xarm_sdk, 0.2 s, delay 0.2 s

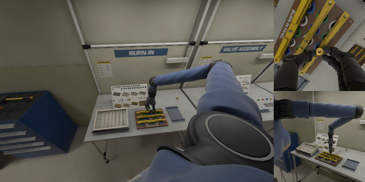R 559 -554 84, 0 0 -100, 100 3 0, 18, tips 0 -21 176, 15 19 177, -15 19 178. Base. Camera 124 -61 888, 62 -45 -64, -59 -81 0
arm.set_servo_cartesian([558.6, -553.5, 83.9, -179.9, -0.3, 91.6])
arm.set_gripper_position(98)
arm.move_thumb(0.0, -20.7, 176.0)
arm.move_index(15.2, 19.5, 177.5)
arm.move_middle(-15.2, 19.4, 177.6)
base.move(0.0, 0.0, 0.0)

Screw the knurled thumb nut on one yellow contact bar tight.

arm.set_servo_cartesian([558.2, -555.2, 83.6, -180.0, -0.5, 136.0])
arm.set_gripper_position(104)
arm.move_thumb(0.0, -21.7, 177.0)
arm.move_index(15.2, 19.6, 178.5)
arm.move_middle(-15.2, 19.7, 177.6)
